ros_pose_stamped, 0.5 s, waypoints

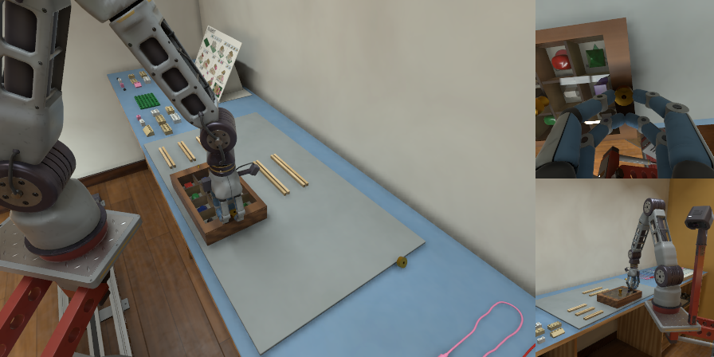R 435 -366 839, 0 1 -100, -79 -62 0, 20, tips 18 -19 147, 18 18 146, -18 6 142, -18 -7 142. Base. Camera -75 -573 1402, 76 15 -63, 19 -98 0
pose: {position: {x: 0.4349, y: -0.3655, z: 0.8393}, orientation: {x: -0.899, y: 0.437, z: 0.001, w: 0.002}}
gripper: {position: 0.0204}
thumb: {thumb_x: 0.0182, thumb_y: -0.0186, thumb_z: 0.1468}
index: {index_x: 0.0184, index_y: 0.0178, index_z: 0.1460}
middle: {middle_x: -0.0184, middle_y: 0.0064, middle_z: 0.1424}
ring: {ring_x: -0.0184, ring_y: -0.0068, ring_z: 0.1424}
base: {forward: 0.0000, left: 0.0000, turn_left: 0.000}

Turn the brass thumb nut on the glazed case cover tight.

pose: {position: {x: 0.4543, y: -0.3646, z: 0.8388}, orientation: {x: -0.518, y: 0.855, z: 0.004, w: 0.001}}
gripper: {position: 0.0058}
thumb: {thumb_x: 0.0184, thumb_y: -0.0074, thumb_z: 0.1425}
index: {index_x: 0.0184, index_y: 0.0036, index_z: 0.1406}
middle: {middle_x: -0.0184, middle_y: 0.0036, middle_z: 0.1409}
ring: {ring_x: -0.0184, ring_y: -0.0040, ring_z: 0.1409}
base: {forward: -0.0001, left: 0.0000, turn_left: 0.000}
